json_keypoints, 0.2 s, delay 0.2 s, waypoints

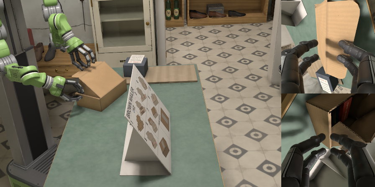R 518 -152 94, 48 64 -59, 2 67 74, 9, tips 19 -12 147, 18 12 147, -18 12 147, -18 -12 147. L 470 -11 180, 57 0 -82, -82 -1 -57, 42, tips 18 29 147, 18 -29 146, -18 -29 146, -18 29 146. Base. Camera 1628 -1308 949, -48 73 -49, 85 52 -6
{"right": {"points": [459.6, -229.6, 165.2, 517.4, -161.9, 83.4, 517.9, -142.7, 104.7], "thumb": [18.5, -12.3, 146.9], "index": [18.4, 12.4, 146.7], "middle": [-18.4, 12.3, 146.5], "ring": [-18.4, -12.4, 146.6]}, "left": {"points": [401.2, -12.0, 278.1, 444.2, -11.7, 161.8, 495.3, -11.2, 197.3], "thumb": [18.4, 29.0, 147.1], "index": [18.4, -29.2, 146.3], "middle": [-18.4, -29.3, 146.3], "ring": [-18.4, 28.8, 146.2]}, "base": [0.0, 0.0, 0.000]}

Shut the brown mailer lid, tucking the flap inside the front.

{"right": {"points": [460.4, -220.3, 134.1, 516.6, -148.2, 55.0, 516.5, -129.6, 77.1], "index": [18.4, 12.1, 146.6], "middle": [-18.4, 13.0, 146.5], "ring": [-18.4, -11.9, 146.7]}, "left": {"points": [401.8, -13.3, 278.9, 443.4, -12.2, 162.1, 495.2, -11.8, 197.3], "thumb": [18.4, 29.4, 146.3], "index": [18.4, -29.3, 146.2], "middle": [-18.4, -29.4, 146.2], "ring": [-18.4, 29.0, 146.1]}, "base": [0.4, -0.3, 0.001]}
